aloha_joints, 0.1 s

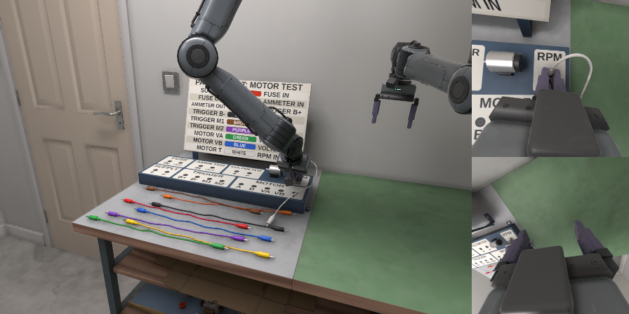R joints -2 4 -31 107 13 -103 18, 369 -78 1122, 0 2 -100, 1 -100 -2, 94. L joints -29 20 -48 87 43 -17 26, 211 169 929, 66 5 -75, 7 -100 0, 11. Torso joints 772. Base. Camera -732 -156 1353, 80 49 -34, 52 -85 1
[-0.510, 0.356, -0.833, 1.523, 0.751, -0.302, 0.448, 0.12, -0.038, 0.062, -0.533, 1.876, 0.219, -1.802, 0.309, 1.00, 0.772, 0.000, 0.000, 0.000]

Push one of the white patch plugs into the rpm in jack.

[-0.509, 0.356, -0.833, 1.525, 0.750, -0.305, 0.447, 0.24, -0.038, 0.062, -0.533, 1.874, 0.219, -1.800, 0.308, 1.00, 0.772, 0.000, 0.000, 0.000]
